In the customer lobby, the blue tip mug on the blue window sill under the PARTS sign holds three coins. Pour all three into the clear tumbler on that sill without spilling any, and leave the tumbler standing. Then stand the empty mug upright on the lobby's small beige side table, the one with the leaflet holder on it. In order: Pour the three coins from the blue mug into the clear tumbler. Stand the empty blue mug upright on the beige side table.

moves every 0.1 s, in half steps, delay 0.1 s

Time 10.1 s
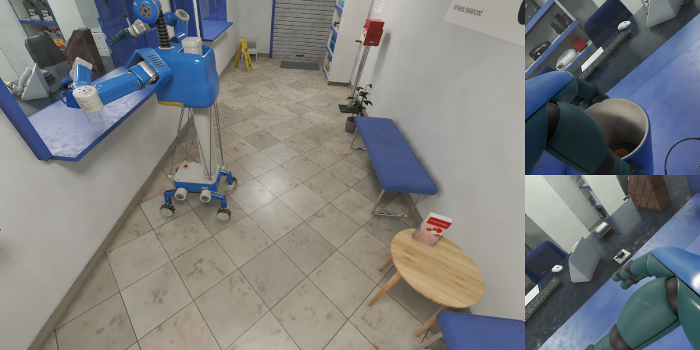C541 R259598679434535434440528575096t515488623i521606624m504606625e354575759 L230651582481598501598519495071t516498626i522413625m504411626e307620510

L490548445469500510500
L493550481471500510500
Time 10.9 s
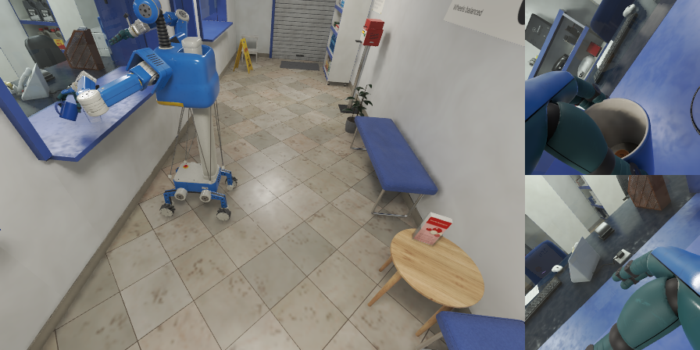C541 R259598679434535434440528575096t515488623i521606624m504606625e353575759 L227663571473594478596525489071t517498626i522413625m504411626e311624508

Lt499470500i498532495
L504494502
L504494504
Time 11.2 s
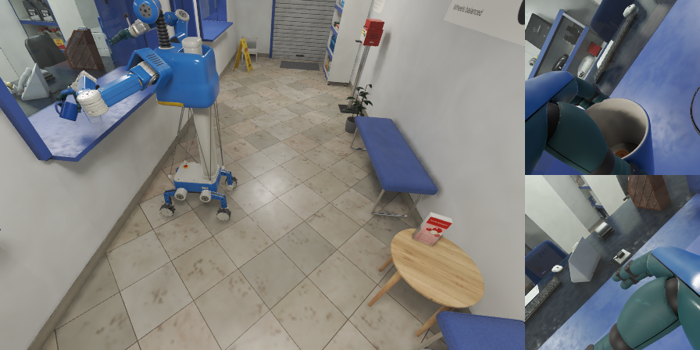C541 R259598679434535434440528575096t515488623i521606624m504606625e353575759 L227663571473594478596525489071t517498626i522413625m504411626e311624508

hold
hold
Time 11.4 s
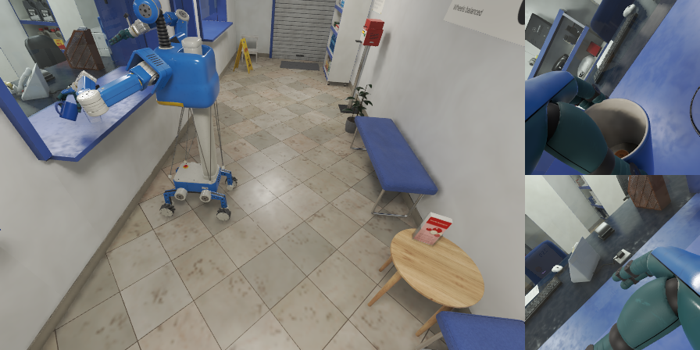C541 R259598679434535434440528575096t515488623i521606624m504606625e353575759 L227663571473594478596525489071t516498626i521413625m504411626e311624508

hold
L505494508492504503500
L507494517483508509500
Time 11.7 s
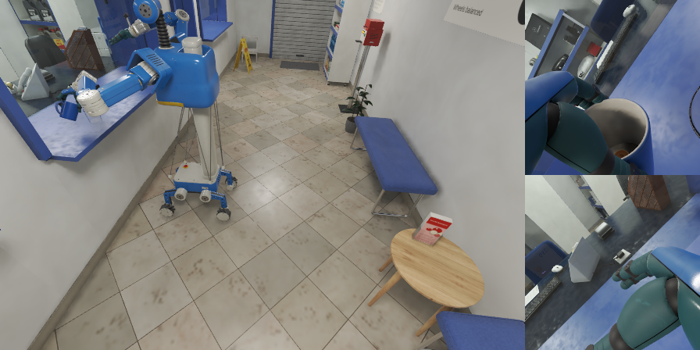C541 R259598679434535434440528575096t515488623i521606624m504606625e353575759 L227663571473594478596525489071t516498626i521413625m504411626e310624508

L508492527473512512500t499471500e475508518
L510492533467512516500e470510520
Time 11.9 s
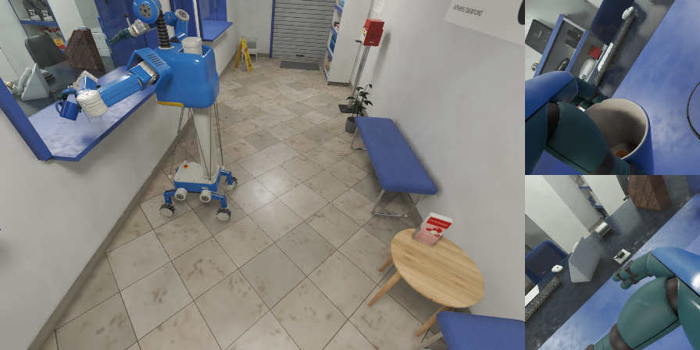C541 R259598679434535434440528575096t515488623i521606624m504606625e354575759 L228663572470592474595527485071t516498626i521413625m504411626e309625509

L510492533465514517500
L512494531467514518500
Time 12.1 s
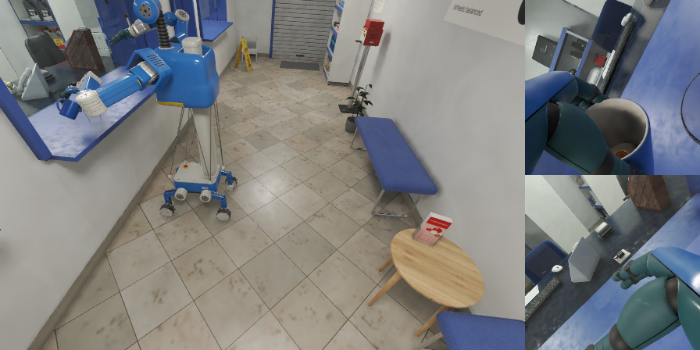C541 R259597679434535434440528575096t515488623i521606624m504606625e353575759 L228662576463585464592530476071t516499626i521413626m504412626e305627512

L514496527466514520500
L514496527466514520500
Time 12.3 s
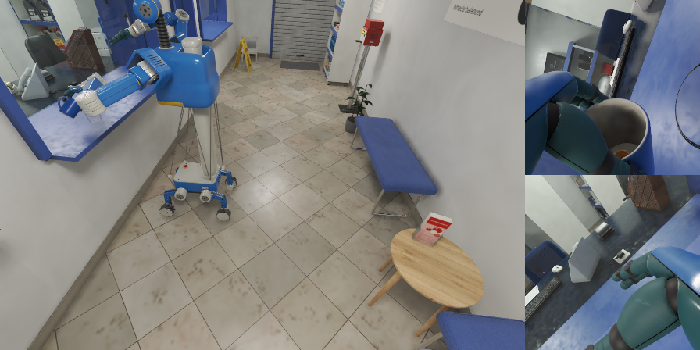C541 R259598679434535434440528575096t515488623i521606624m504606625e353575759 L228662578458580458590532470071t516499626i521413626m504412626e304627513

L514498527466514520500
L514500527466512520500
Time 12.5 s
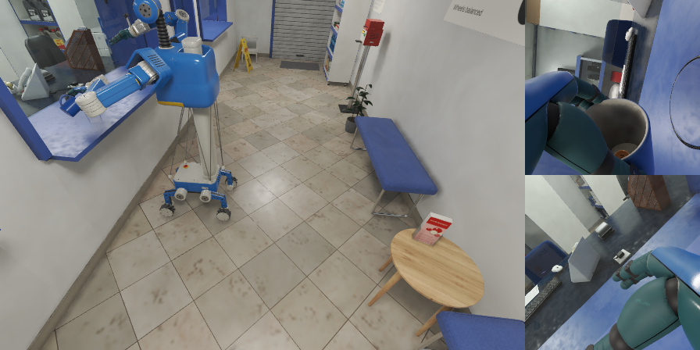C541 R259598679434535434440528575096t515488623i521606624m504606625e353575759 L229662580450572451586534462071t516499626i521413626m504412626e302629515

L514500525466512522500t498471501m501517497
L512500523468512522500
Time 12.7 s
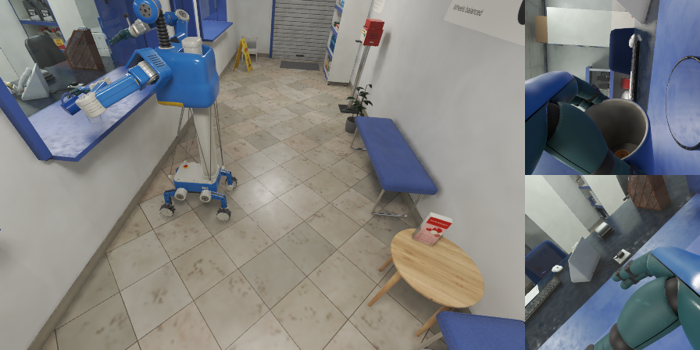C541 R259598679434535434440528575096t515488623i521606624m504606625e353575759 L230662583442560445581534453071t516499626i521413626m504412626e300633518

L513500519472512520500
L511500515475510518500e491508511
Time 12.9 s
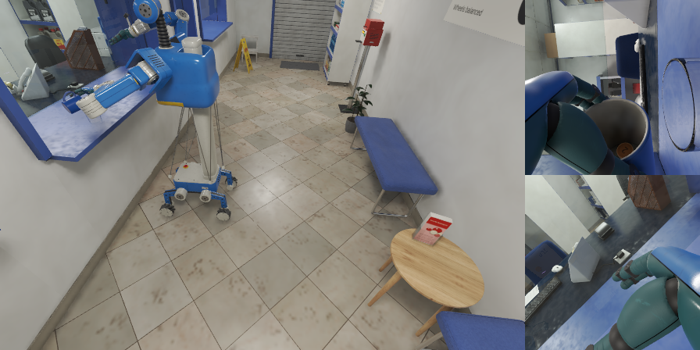C541 R259598679434535434440528575096t515488623i521606624m504606625e353575759 L231662585437552442577535447073t515500626i521413626m504412626e300633519

L509498511477508516500e491502507
L507496509479508514500
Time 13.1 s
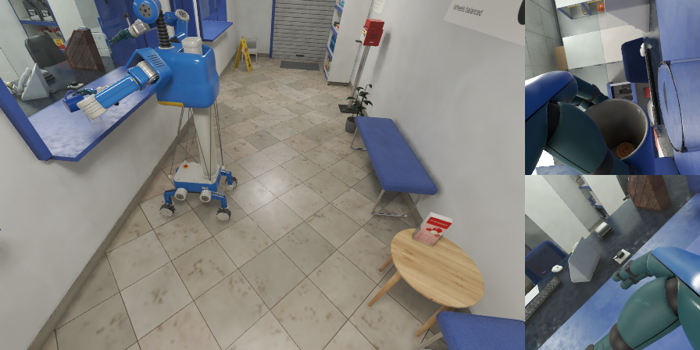C541 R259598679434535434440528575096t515488623i521606624m504606625e353575759 L231662586432542440573534441073t515501625i521413626m504412626e299635520

L507498509481508515500
L509498509481508515500
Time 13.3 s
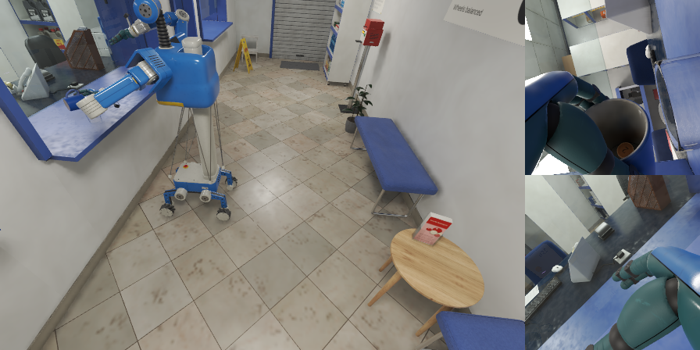C541 R259598679434535434440528575096t515488623i521606624m504606625e353575759 L232661587428533439569533436073t515501625i521413626m504412626e298635521

L509500509483508517500
L510498507483508517500t500470501
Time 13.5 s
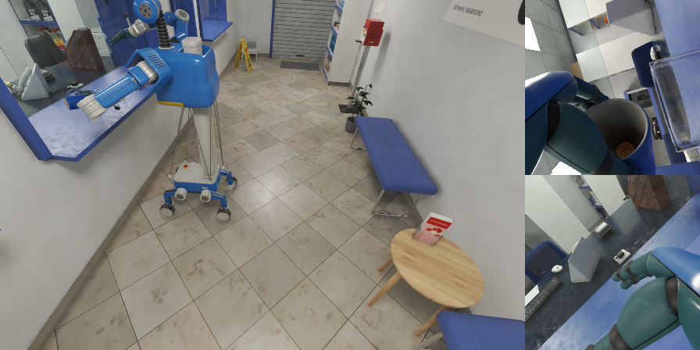C541 R259598679434535434440528575096t515488623i521606624m504606625e353575759 L232661588425527439566533433073t515501625i521413626m504412626e298635521

L510500507481508517500
L508498507481508517500
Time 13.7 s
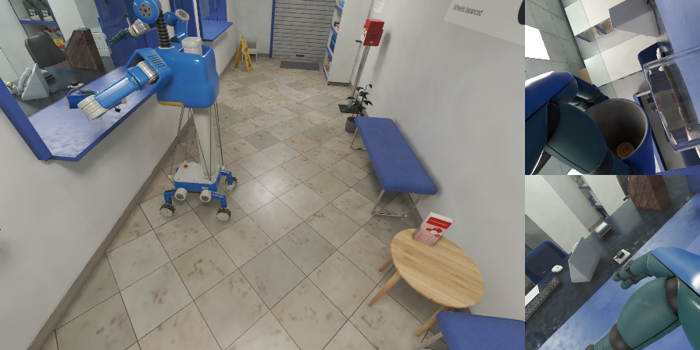C541 R259598679434535434440528575096t515488623i521606624m504606625e353575759 L233661589421517440562532428073t515501625i521413626m504412626e299637521

L508498507483508517500
L508498505483506517500
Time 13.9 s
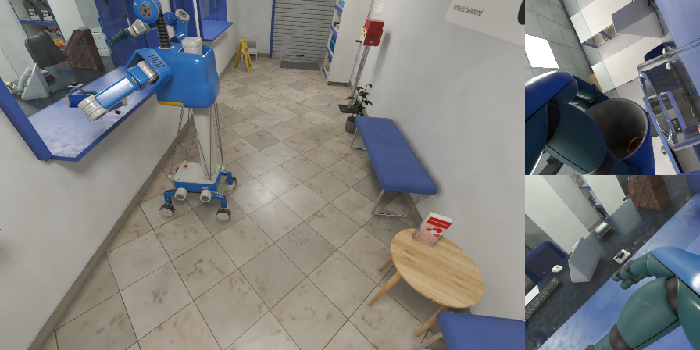C541 R259598679434535434440528575096t515488623i521606624m504606625e353575759 L233661590420510441559530425073t515501625i521414626m504412626e299637521

L508498505485506515500
L508498505489506511500
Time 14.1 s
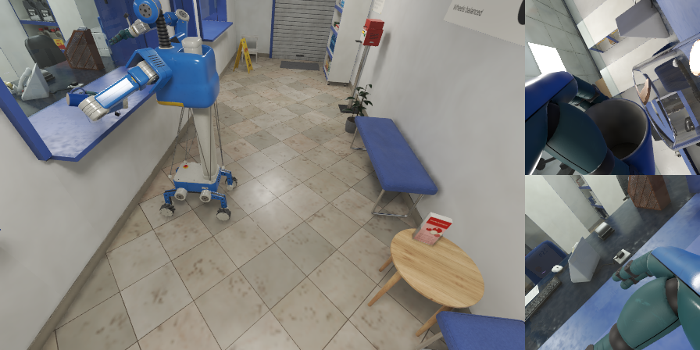C541 R259598679434535434440528575096t515488623i521606624m504606625e353575759 L234661590418502443555529422073t515501625i521414626m504412626e299638521

L506498502494504506500
Le496494502
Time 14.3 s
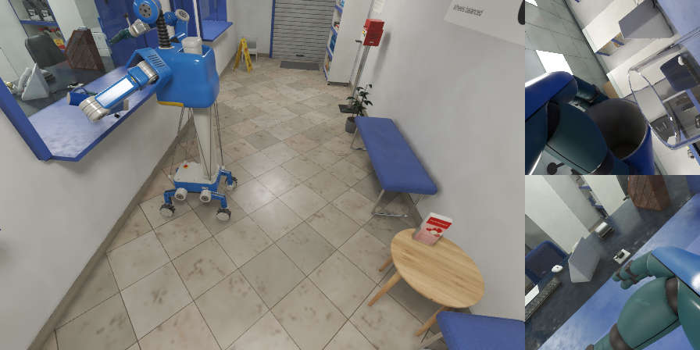C541 R259598679434535434440528575096t515488623i521606624m504606625e353575759 L234661591417497445552528419073t515501625i521414626m504412626e299638521

hold
hold
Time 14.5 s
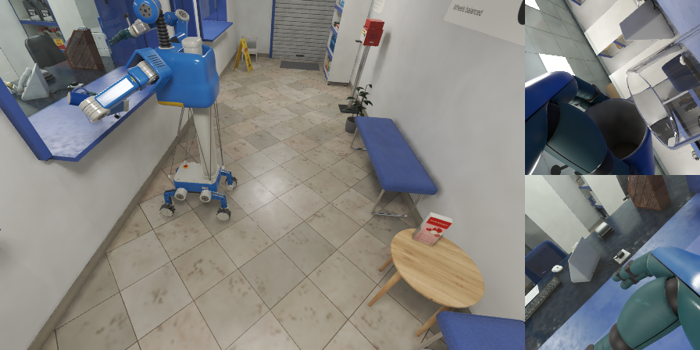C541 R259598679434535434440528575096t515488623i521606624m504606625e353575759 L234661591416495445551527419073t515501625i521414626m504412626e299638521

hold
hold
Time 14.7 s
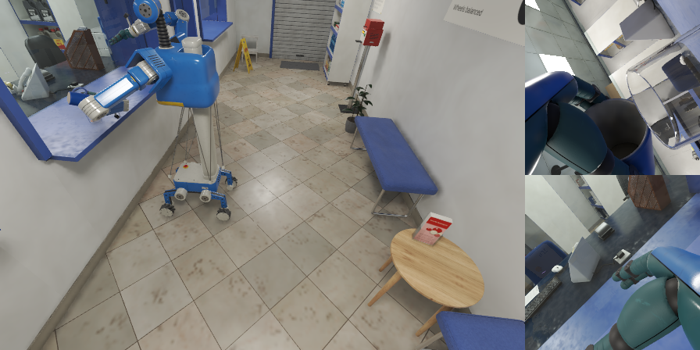C541 R259598679434535434440528575096t515488623i521606624m504606625e353575759 L234661591416496445552527419073t515501625i521414626m504412626e299637521

hold
L502494498
L502494496500500502500
hold
Lt501471501
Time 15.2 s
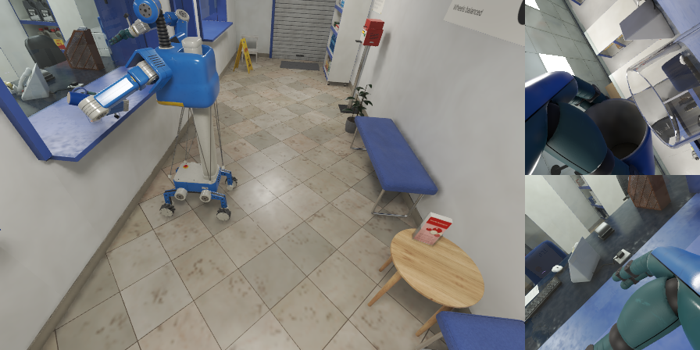C541 R259598679434535434440528575096t515488623i521606624m504606625e353575759 L234661591416495445551528419073t515501625i521414626m504412626e299637521

hold
hold
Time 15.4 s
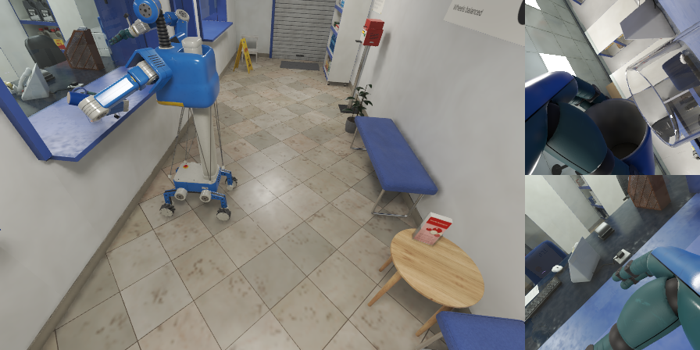C541 R259598679434535434440528575096t515488623i521606624m504606625e353575759 L234661591416495445551528419073t515501625i521414626m504412626e299637521

L500492500506494494500
L496488498513490489500
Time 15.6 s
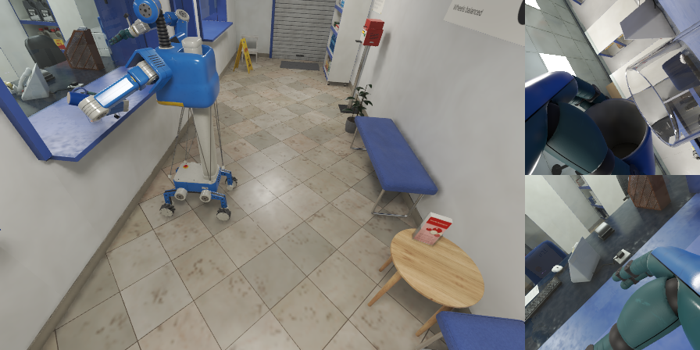C541 R259598679434535434440528575096t515488623i521606624m504606625e353575759 L234661591416495445551528419072t516500626i521413626m504412626e299637521

L494484496519486481500
L492480493524482480500
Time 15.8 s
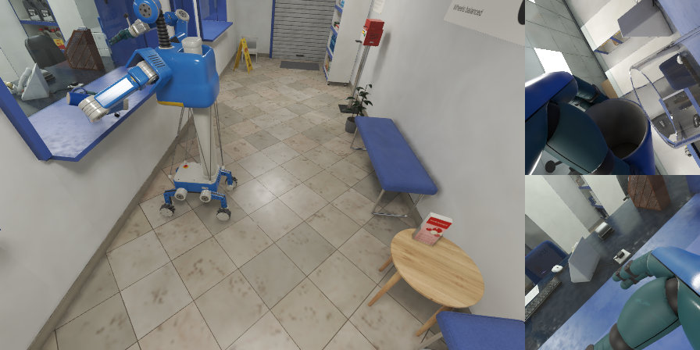C541 R259598679434535434440528575096t515488623i521606624m504606625e353575759 L234661590418501442555529422072t516500626i521413626m504412626e298637522

L495478492526480478500
L495478490528480480500
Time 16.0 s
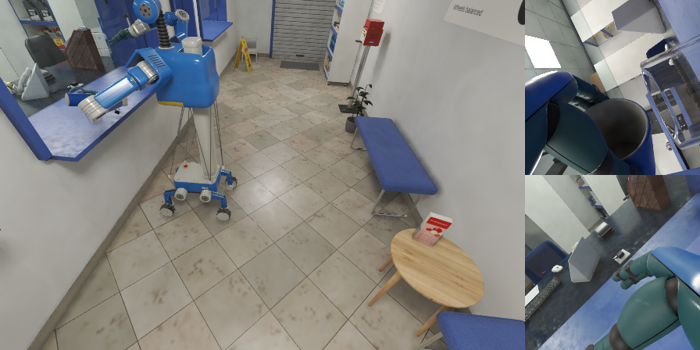C541 R259598679434535434440528575096t515488623i521606624m504606625e353575759 L233659590422511438562531428072t516500626i521413626m504412626e297637523

L495478486528480480500e490492505
L495478484528480480500e490490505
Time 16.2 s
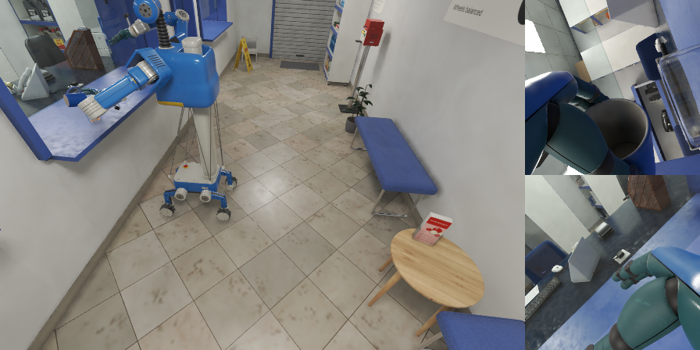C541 R259598679434535434440528575096t515488623i521606624m504606625e353575759 L232658588428523435569533436072t516500626i521413626m504412626e297637523

L495478482529482482500e494490504
L497478482531482484500
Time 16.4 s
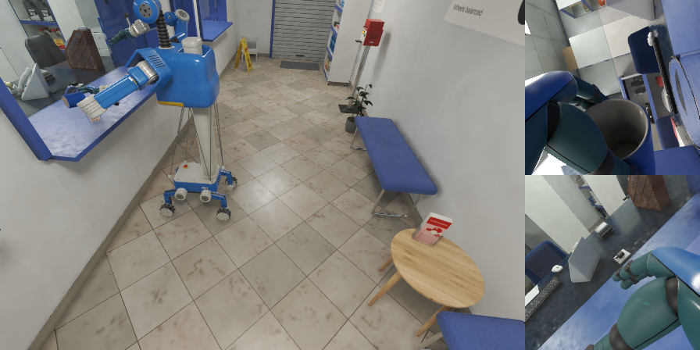C541 R259598679434535434440528575096t515488623i521606624m504606625e353575759 L232657586436537432577534446072t516500626i521413626m504412626e295636524

L498480478531480484500
L498480476531480486500
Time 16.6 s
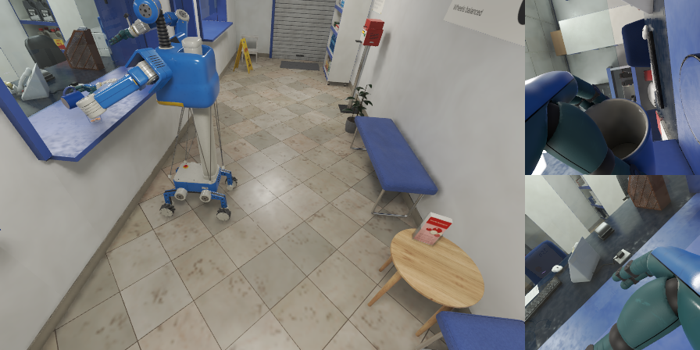C541 R259598679434535434440528575096t515488623i521606624m504606625e353575759 L231655584443548434582535455072t516500626i521413626m504412626e296636524

L500482474531480486500
L500480474531480488500
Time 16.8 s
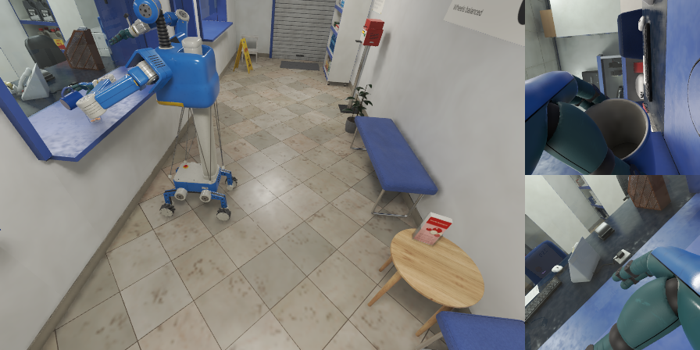C541 R259598679434535434440528575096t515488623i521606624m504606625e353575759 L231655583449556435586535462072t516500626i521413626m504412626e296636523

L500480472531480488500
L500482470533480490500
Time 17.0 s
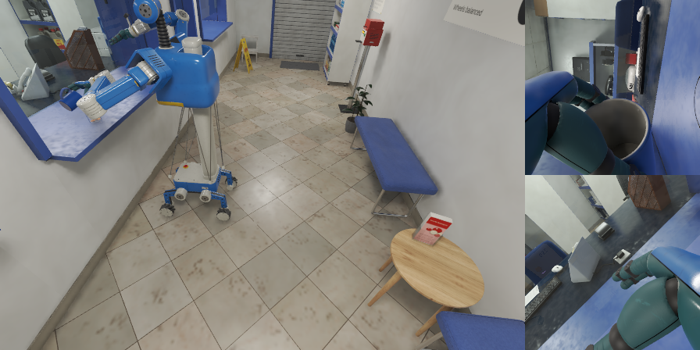C541 R259598679434535434440528575096t515488623i521606624m504606625e354575759 L231653580456565438590534472072t516500626i521413626m504412626e297636523

L502484468533480490500e515496481
L503484466533480492500
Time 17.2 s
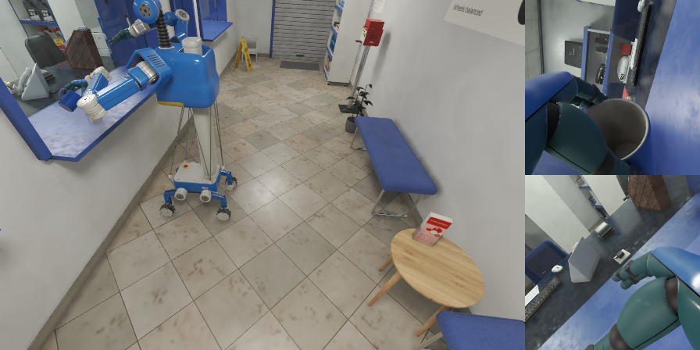C541 R259598679434535434440528575096t515488623i521606624m504606625e354575759 L231652577463574444593534483072t516500626i521413626m504412626e298636521

L503484464533480494500t500470501m501516498
L505484464535480495500
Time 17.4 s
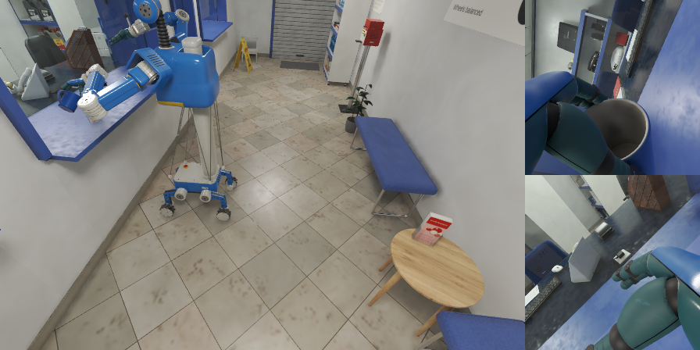C541 R259598679434535434440528575096t515488623i521606624m504606625e354575759 L232651573470583452595532496072t516500626i521413626m504412626e301636519

L505484462535482495500
L505486462534482497500
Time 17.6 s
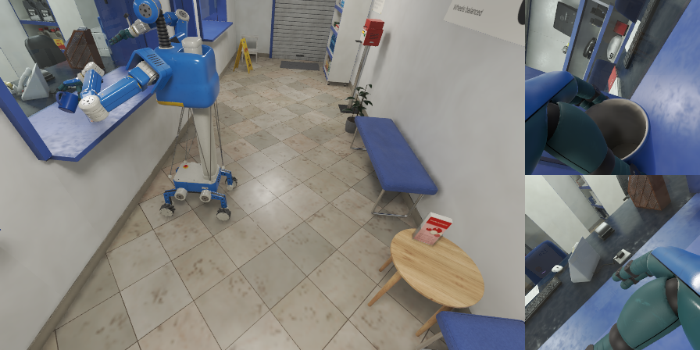C541 R259598679434535434440528575096t515488623i521606624m504606625e354575759 L232651571474587459595530504072t516500626i521413626m505412626e302636518

L507488462534480499500
L507488460534480501500
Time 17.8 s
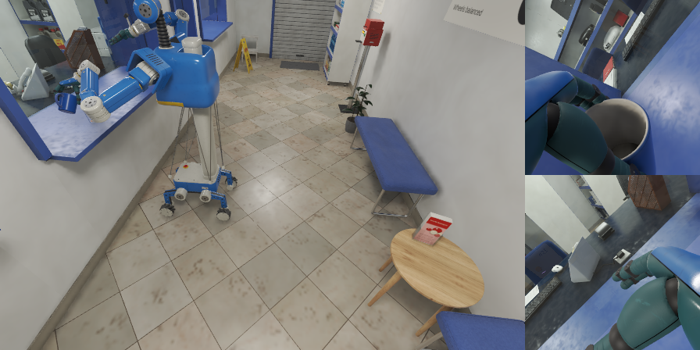C541 R259598679434535434440528575096t515488623i521606624m504606625e354575759 L232650568477592468595528513072t516500626i521413626m505412626e305636515

L507488460534480501500
L507490458534480501500
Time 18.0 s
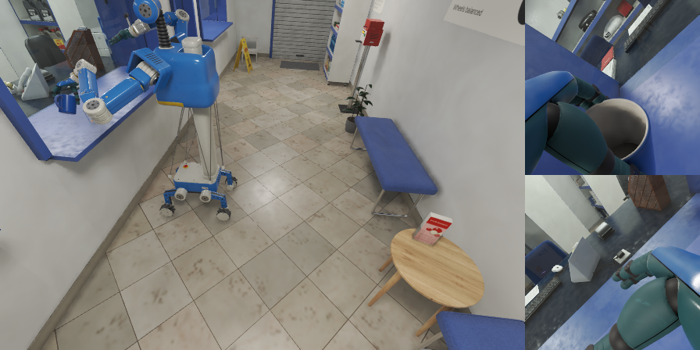C541 R259598679434535434440528575096t515488623i521606624m504606625e354575759 L233649564479595479594525523072t516500626i521413626m505412626e309638513

L509490459534480503500e540508479
L509492459534480505500
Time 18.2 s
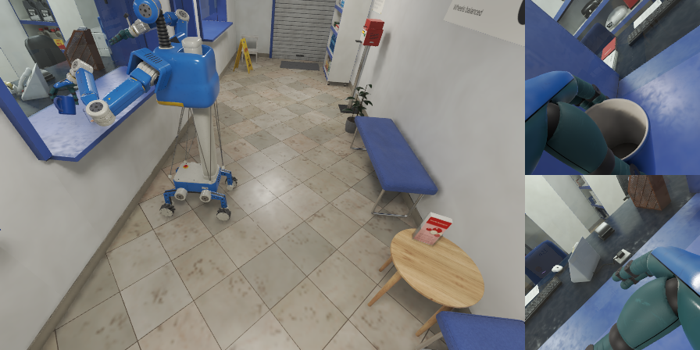C541 R259598679434535434440528575096t515488623i521606624m504606625e354575759 L233649559480598492591521535072t516500626i521413626m505412626e315639510

L511492461534480505500
L511494461534480507500
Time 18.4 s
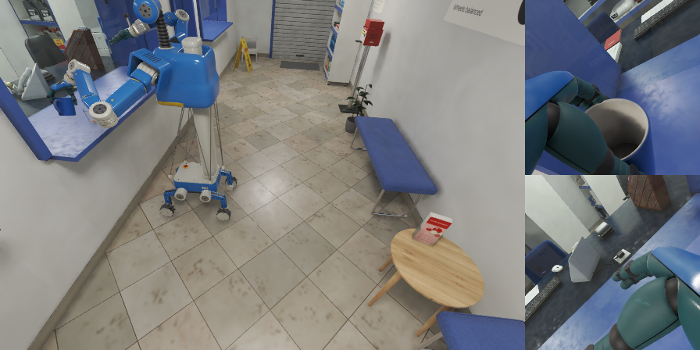C541 R259598679434535434440528575096t515488623i521606624m504606625e354575759 L234648556479598502588518543072t516500626i521413626m505412626e319641509

L511494461534480507500
L511496461531480508500
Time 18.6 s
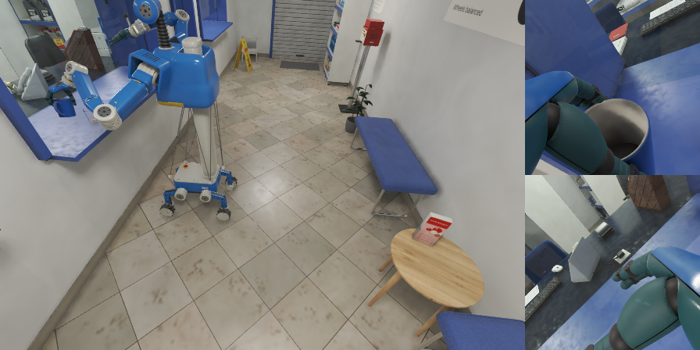C541 R259598679434535434440528575096t515488623i521606624m504606625e354575759 L235648553477597510586515549072t516500626i521413626m505412626e322642508

L509496463531482508500
L509498465529482510500
